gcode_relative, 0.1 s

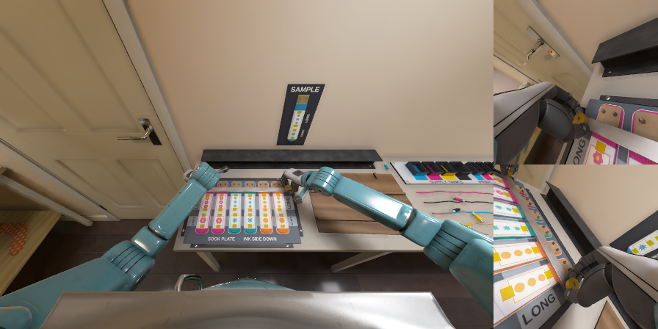R 483 -173 33, 4 2 -100, 91 41 5, 18, tips 14 29 124, 24 61 124, 6 64 125. L 483 209 34, 3 5 -100, -59 -80 -5, 18, tips 18 -29 124, 24 -63 125, 6 -61 125. Base. Head 0 50. Camera 110 0 628, 64 0 -77, 0 -100 0

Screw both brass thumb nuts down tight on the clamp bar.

T1 G91 G1 X0.0 Y0.0 Z0.0 A0.0 B-0.1 C-4.5 S3.0
T2 G91 G1 X0.0 Y0.0 Z0.0 A0.1 B0.0 C-4.5 S3.0
T2 M100 (thumb) 0.2 -1.0 -0.5
